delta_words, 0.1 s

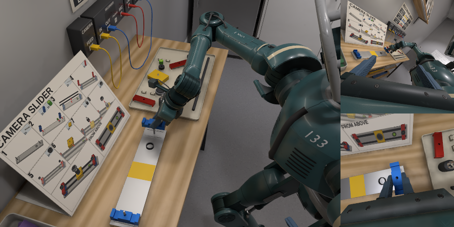R -49 719 667, -49 87 11, 21 0 98, 23. L 150 485 177, -33 13 94, 84 -42 35, 110. Base. Camera 792, 0 71 70, 100 0 0

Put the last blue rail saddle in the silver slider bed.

R down 5 tipaway 0 close 23 L right 0 B500500500
